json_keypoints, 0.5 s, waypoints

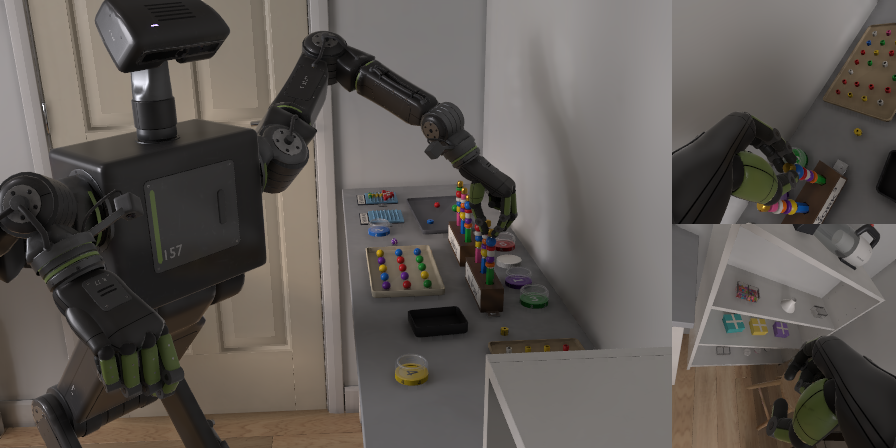R 389 -285 239, 0 1 -100, 99 16 1, 13, tips 17 27 106, 18 67 107, 7 44 74, -10 40 66, -21 39 60. L 287 536 163, -1 1 -100, -95 -30 0, 5, tips 16 -36 124, 23 -57 125, 5 -55 125, -10 -40 59, -21 -40 54. Base. Camera 1013 -620 660, -66 67 -34, 72 69 -4
{"right": {"points": [388.9, -286.2, 359.0, 373.1, -287.8, 238.9, 405.6, -282.6, 239.1], "thumb": [17.2, 27.2, 106.5], "index": [17.5, 66.6, 107.5], "middle": [6.6, 43.7, 74.1], "ring": [-9.6, 40.0, 65.9], "little": [-21.4, 38.5, 59.9]}, "left": {"points": [287.9, 535.2, 283.2, 275.4, 532.2, 163.2, 298.8, 539.7, 163.1], "thumb": [16.2, -36.2, 123.9], "index": [23.2, -56.6, 125.0], "middle": [5.2, -55.0, 125.0], "ring": [-9.6, -40.4, 59.3], "little": [-21.0, -39.6, 53.8]}, "base": [0.0, 0.0, 0.000]}

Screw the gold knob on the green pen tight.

{"right": {"points": [387.8, -285.7, 359.4, 372.2, -287.4, 239.3, 404.9, -282.2, 239.5], "thumb": [17.1, 26.6, 106.4], "index": [17.5, 66.6, 107.4], "middle": [6.6, 43.8, 73.6], "ring": [-9.6, 40.6, 65.4], "little": [-21.3, 38.6, 59.9]}, "left": {"points": [286.9, 537.3, 282.2, 277.3, 542.5, 162.2, 295.7, 534.7, 162.1], "thumb": [15.0, -48.1, 120.0], "index": [22.3, -49.7, 123.0], "middle": [6.2, -50.2, 123.2], "ring": [-10.5, -41.7, 56.1], "little": [-21.1, -40.6, 51.8]}, "base": [-0.1, 0.1, 0.000]}
